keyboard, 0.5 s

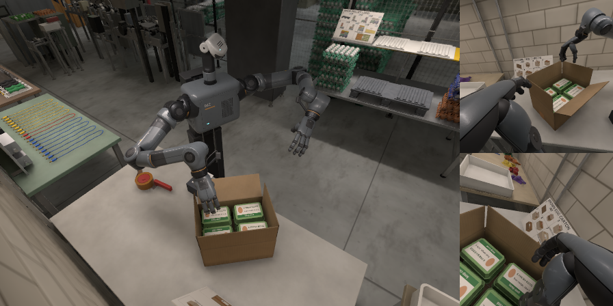R -93 808 576, 12 99 12, 24 9 -97, 59, tips 17 4 124, 26 77 125, 6 81 125, -16 80 121. L 263 739 859, -47 88 5, 19 4 98, 96, tips 17 36 106, 32 -130 106, 6 -131 107, -20 -131 104. Base. Camera 1154, -2 68 73, 100 4 0

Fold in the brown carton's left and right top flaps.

R> a48 r22 s22 k1 q3 l3 x37 thumb 0 19 0 index -2 -14 0 middle 0 -13 0 ring 1 -12 0 L> a55 f24 s73 k8 e18 l4
